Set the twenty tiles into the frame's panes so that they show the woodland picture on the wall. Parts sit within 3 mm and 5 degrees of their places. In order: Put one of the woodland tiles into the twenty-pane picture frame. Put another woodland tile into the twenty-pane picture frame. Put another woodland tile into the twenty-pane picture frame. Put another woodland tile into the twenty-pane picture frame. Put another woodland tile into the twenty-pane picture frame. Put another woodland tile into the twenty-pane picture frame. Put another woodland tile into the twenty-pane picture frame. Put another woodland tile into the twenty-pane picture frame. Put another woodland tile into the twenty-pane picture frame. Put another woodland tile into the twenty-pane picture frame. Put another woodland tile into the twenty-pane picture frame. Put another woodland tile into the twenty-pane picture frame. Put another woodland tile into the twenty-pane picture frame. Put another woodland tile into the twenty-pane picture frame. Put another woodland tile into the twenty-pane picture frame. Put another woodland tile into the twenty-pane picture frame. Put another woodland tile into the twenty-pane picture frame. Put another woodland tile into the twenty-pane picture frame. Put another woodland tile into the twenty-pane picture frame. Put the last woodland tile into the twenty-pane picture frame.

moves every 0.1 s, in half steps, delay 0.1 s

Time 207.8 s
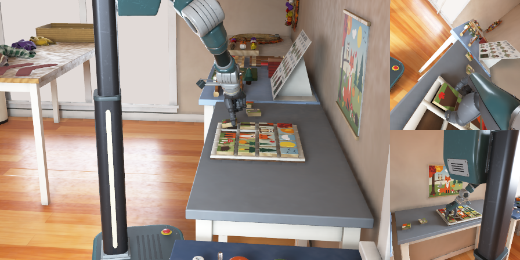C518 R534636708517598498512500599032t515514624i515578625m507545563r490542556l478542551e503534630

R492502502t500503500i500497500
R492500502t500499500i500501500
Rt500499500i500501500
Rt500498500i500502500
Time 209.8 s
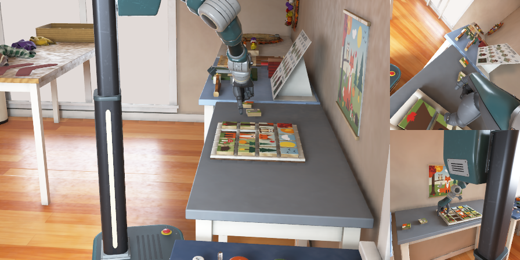C518 R545628727511599499507500600041t515508625i515585625m507544574r490540566l479539560e522531645

R558502606501492510500
R554510601501492510500
R548514591500492509500
R533516571501494507500
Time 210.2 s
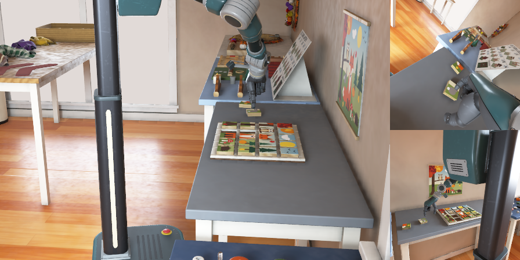C518 R557629748503600500499500600041t515508625i515586625m507544574r490540566l479539560e533536666

R524514552500496504500
R510508526e505516532
R503502511e502504513
Re499504502
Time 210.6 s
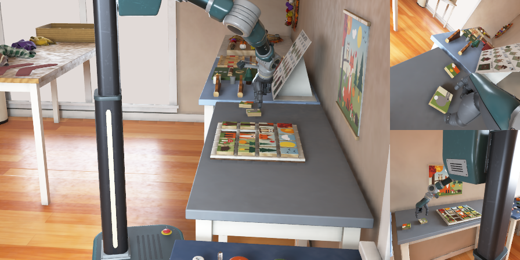C518 R562632757500600499497501600041t515508625i515586625m507544574r490540566l479539560e535540673

hold
hold
hold
R496522500502498501500
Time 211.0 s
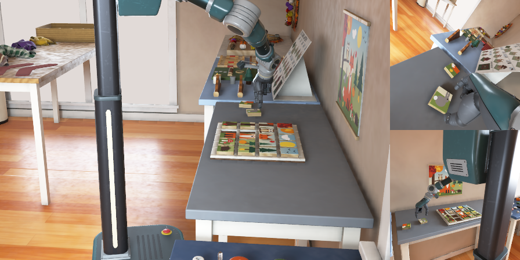C518 R562632757500600499497501600041t515508625i515586625m507544574r490540566l479539560e534540673

R495542502t500502500i500498500
R495542502t500504500i500495500e490530517
R498526503
R497514501t500504500i500495500
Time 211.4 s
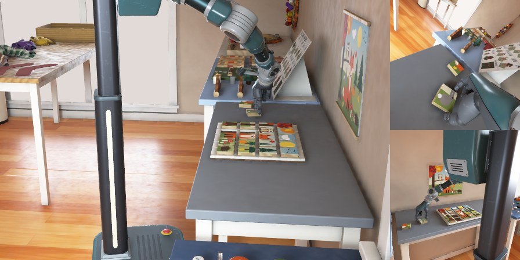C518 R562640757500600500496500600036t515511625i515582625m507544574r490540566l479539560e532546676

R497506501t500503500i500495500
Rt500503500i500495500
Rt501500500i501498500
Rt501505499i501495499m500500499r500500499l500501499
Rt501510499i501491499m500500497r500500497l501500497
hold
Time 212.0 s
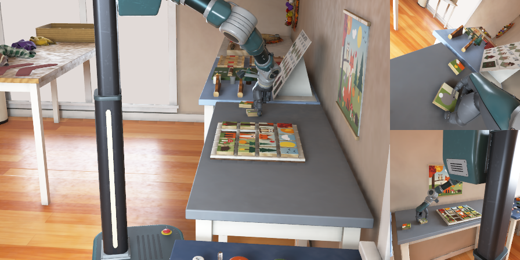C518 R562641757500600500496500600033t515513624i515578625m507544573r490540565l479539559e532546676

Rt500511499i501489499m500500497r500500497l501500497
Rm500500497r500500497l500500497
R497498501m500500497
Rm500500497r500500497l500500498
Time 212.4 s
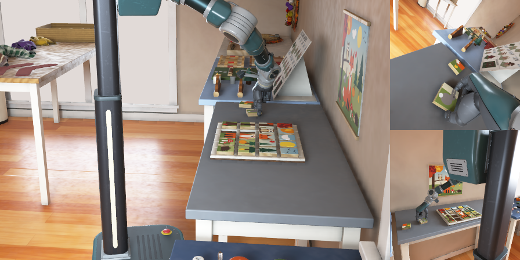C518 R562641757500600500496500600032t515514624i515578625m507544569r490540561l479539555e532546676

Rm500500497r500500497l500501498
hold
Rm500500497r500501498l500501498
R497488501
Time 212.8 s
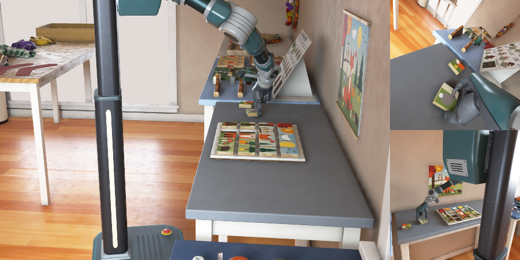C518 R562640757500600500496500600032t515514624i515578625m507544565r491540558l479540553e532546676

R497470501
R497452496498502499500t501511499m500501498r499501499l500501499
R496442486498508499500
R493448476499518497500
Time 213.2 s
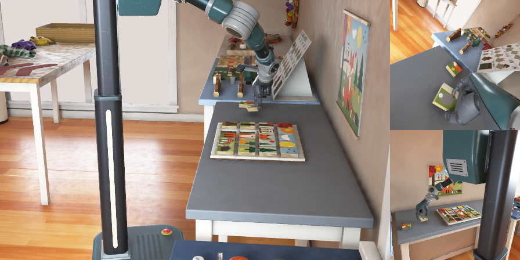C518 R562632756500600500498500600032t515514624i515578625m507545563r490541557l478541552e534539672

R491462463499526497500r500502499l500501499e509438459
R488478456499530497500e506442464
R485488457500530500500e491472458
R480494457500532500500e466516438
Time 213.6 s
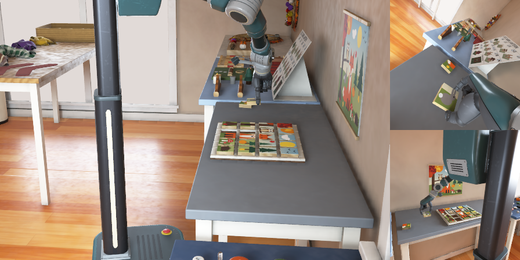C518 R560626747502600499518500598033t515514624i515578625m507545563r490543556l478542551e535528663

R480498450500538500500e439550420
R481500436499546497500
R480502420497556496500
R478502408496568495500
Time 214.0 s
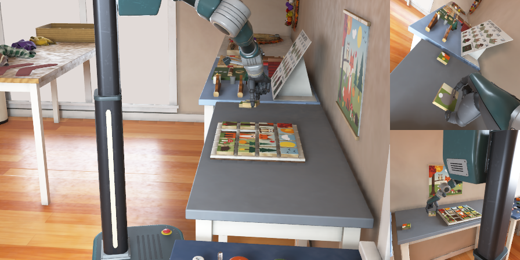C518 R556626733503600498550500587033t515514624i515578625m507545563r490543556l478542551e518540645

R476500395494576494500
R475500385494582494500e410516436
R474502378494588494500e425502446
R473506380493586496500e439498461
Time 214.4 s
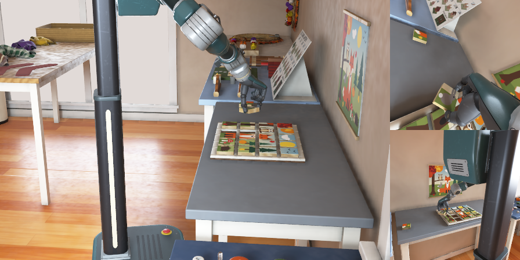C518 R550626708504600492590500544033t515514624i515578625m507545563r490543556l478542551e499544632

R474516387492582498500e455498475
R478520405491568500500
R482520430493552501500
R488516459496532500500
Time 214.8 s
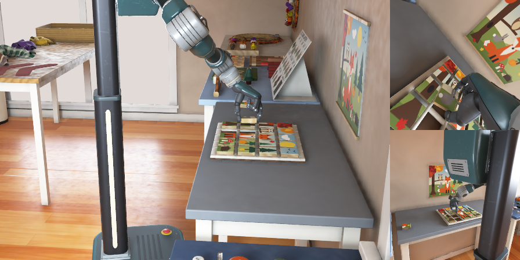C518 R545630686499599487600500492033t515514624i515578625m507545563r490543556l478542551e491544628

R494510483497514501500
R497502496
R497500501500502500500
hold
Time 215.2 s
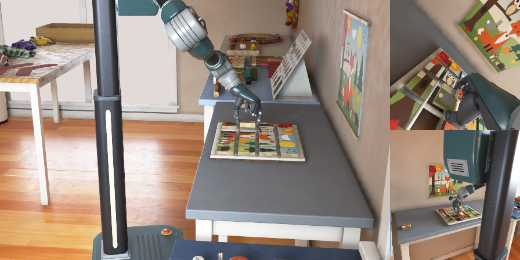C518 R545630685498599486599500488033t515514624i515578625m507545563r490543556l478542551e491544628

hold
R498498503
hold
hold
R500510504493500501500
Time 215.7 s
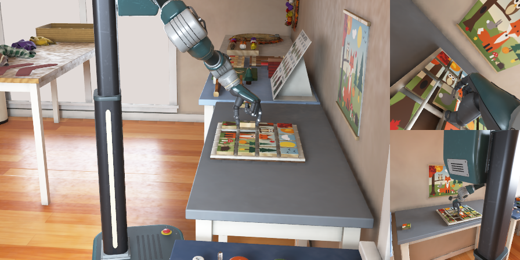C518 R545631685498599486599500488033t515514624i515578625m507545563r490543556l478542551e491544628

R499522506488498500500
R499526506
R498522503
R497514505
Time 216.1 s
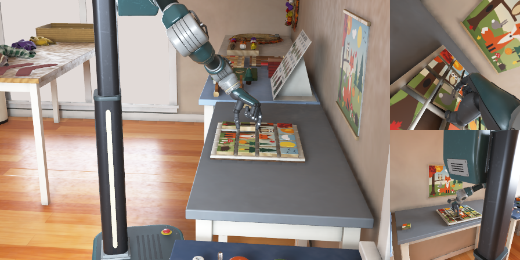C518 R545635686498598481599500489033t515514624i515578625m507545563r490543556l478542551e492549631

R496506507t501508499i500492499
R498500508t500503500i500497500
R499500506t500499500i500501500
R497500505t500499500
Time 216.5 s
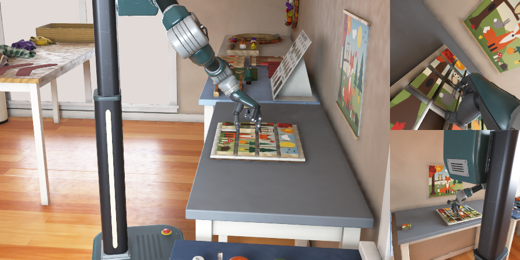C518 R545636687498598481599500489034t515513624i515579625m507545563r490543556l478542551e492550632

Rt500498500i500502500
R496498503t500498500i500502500
Rt500498500i500502500
Ri500502500m500500501r500500501l500500501
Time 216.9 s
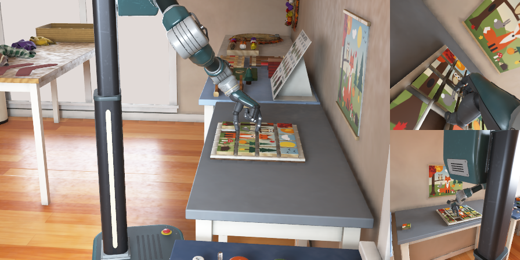C518 R545636687498598481599500489037t514510624i515581625m507545563r490543556l478542551e492550632

Ri500502500m500499505r500498503l500499501
Rm500498507r500497504l501498505
Rm500499505
Rt500503500i500498500m500500507r500499508l501498507
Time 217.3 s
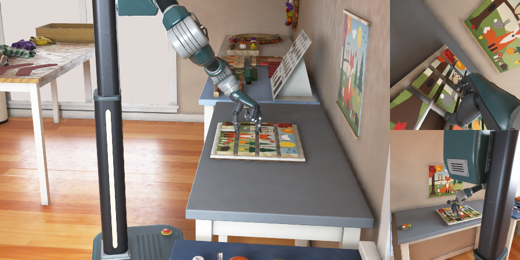C518 R545636687498598481599500489038t515510624i515583625m507543569r490540560l478540555e492550632

R497494501t500505500i500495500r500500506
R497486501t501509500i501491500m500500501r500501502l500500501
R499478502t500501500i500498500m500500502r500501501l500500501
R500472504i500503500r500500501
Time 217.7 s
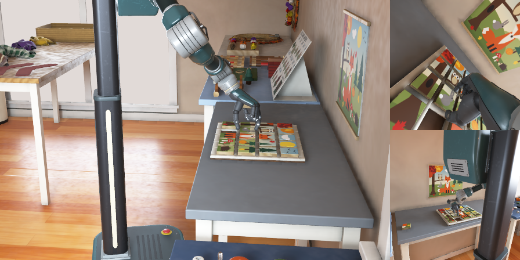C518 R545634687498598481599500489028t515516624i515576626m507543572r490540564l479539558e492549631

R499470518500494500500
R501472535502486501500t500498500
R505478569504474500500t501494500i500506500e523504515
R509484599504462500500i500505500
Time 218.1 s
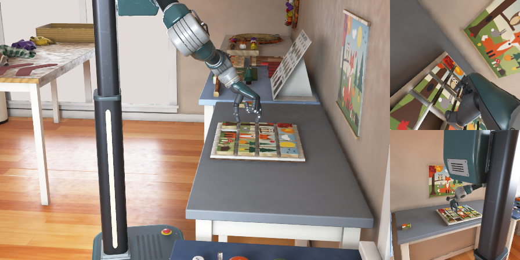C518 R546628694500599483600500499035t515512624i515582626m507543575r490540566l479539559e494548632

R510492618506454501500t500496500
R510496625506450501500
R508496628506448501500e545522550
R510496629508448502500e551516556
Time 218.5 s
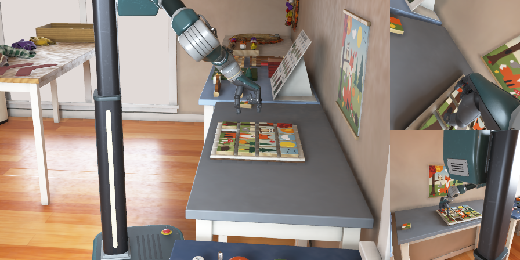C518 R549627724504599488592501539041t515508624i515585625m507543575r490540566l479539559e503554642

R513498629508448502500e554512562
R511500628508448502500e556508568
R511498628507448504500e559502574
R511498628506450506500e562494583
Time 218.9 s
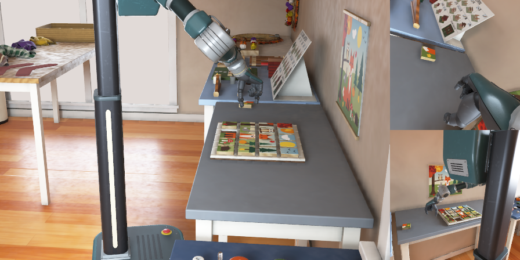C518 R553628748505600494574501567041t515508624i515585625m507543575r490540566l479539559e516556657

R511498628506450506500e563484592
R511502628506450506500e562476601
R511510620504452505500
R509518606503456504500
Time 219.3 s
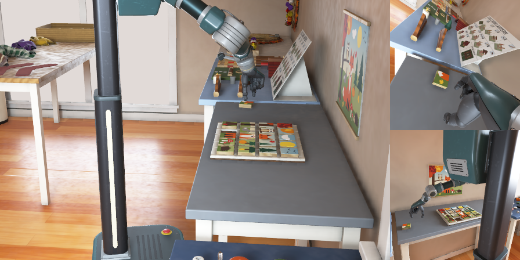C518 R556629775502600498545501589041t515508624i515585625m507543575r490540566l479539559e529552678

R506516579503468504500
R505512553503480502500
R500506525502490501500
R498502508
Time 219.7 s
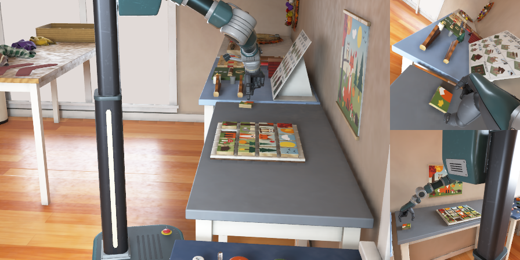C518 R558632787500600500529500596041t515508624i515585625m507543575r490540566l479539559e534549692

R497500501
hold
hold
R499526502
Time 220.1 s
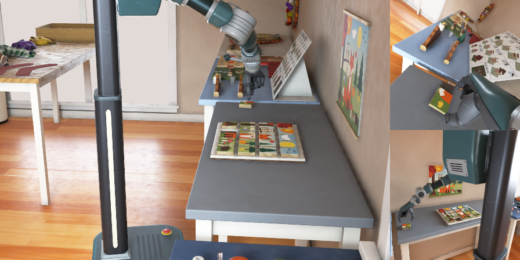C518 R558632787500600500529500596041t515508624i515585625m507543575r490540566l479539559e534549692

R501548503500498500500t500503500i500498500
R499548502t500506500i500495500
R499530502501500498500
R497516501t500504500i500495500
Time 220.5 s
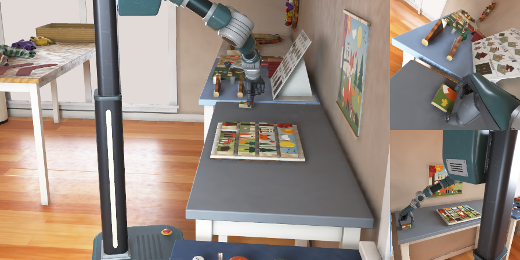C518 R558641787500600500528500596035t515513624i515581626m507543575r490540566l479539559e531553696

Rt500503500i500495500
Rt500498500i500499500
Rt500503500i500496500m500500499
Rt501508499i501493499m500500497r500500497l500500498
Rt501511499i501491499l501500497
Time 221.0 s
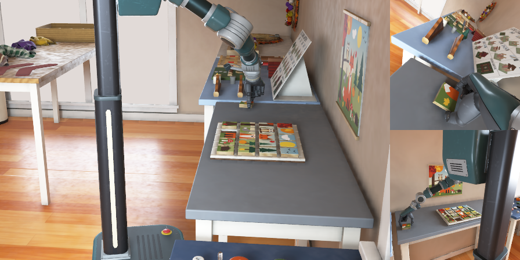C518 R558641787500600500528500596033t515513624i515579626m507543574r490540565l479539559e531553696

R497496501t501512499i501490499m500500497r500500497
R497480501i501489499m500500497r500500497l501501497e509486496
R497460498m500500497r500500497
R495444488500504500500m500500497l500500498
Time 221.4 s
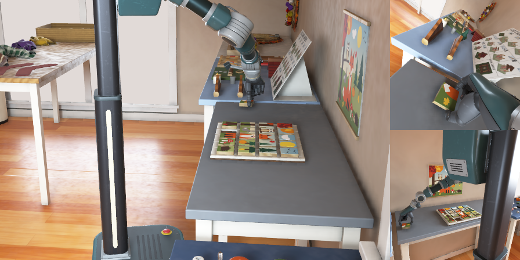C518 R558637787500600500528500596031t515515624i515579625m507544570r490540561l479540555e533551694

R488440473498512499500m500500497r500500497l500500498
R479452440498524499500
R470470410498536499500m500500497r500501497l500501498
R465484386497546496500
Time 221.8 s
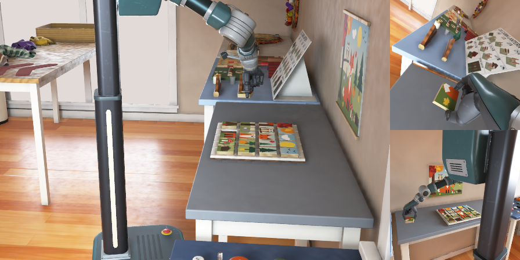C518 R555627775501600499544500590031t515514624i515579625m507544566r490540558l479540553e530551678

R464492377496550495500m500500497l500501498
R463498374496552495500e431520395
R463500374495552497500m500501498r499501499l500501499e431508402
R463502374495552497500e429502410
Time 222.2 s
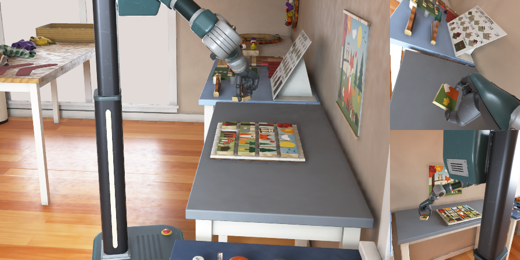C518 R547625748504600496574500568031t515514624i515579625m507544564r490541557l478541551e515556655

R461504373495552497500e428494416
R461504373494552499500r500502499e431484423
R461504373494552499500e436476430
R461504373494552499500e440470435
